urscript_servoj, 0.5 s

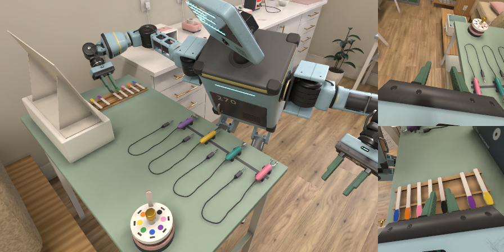R joints 105 113 -81 82 -37 97 -106, 269 -603 52, 18 71 -68, 97 -25 -1, 24. L joints 122 97 -66 124 -80 59 4, 475 401 172, 69 -32 -65, -43 -90 0, 47. Torso joints 308. Base. Camera 1007 271 685, -67 -39 -63, -50 86 0
servoj([1.8362, 1.9725, -1.4197, 1.4369, -0.6425, 1.6916, -1.8510]) # right
rq_move(199) # right
servoj([2.1360, 1.6949, -1.1561, 2.1721, -1.4023, 1.0351, 0.0778]) # left
rq_move(145) # left
set_torso([0.308])
set_base([0.000, 0.000, 0.0000])

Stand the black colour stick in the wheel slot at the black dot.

servoj([1.8296, 1.9777, -1.4922, 1.4905, -0.6322, 1.6000, -1.8792]) # right
set_base([0.000, 0.000, -0.0003])
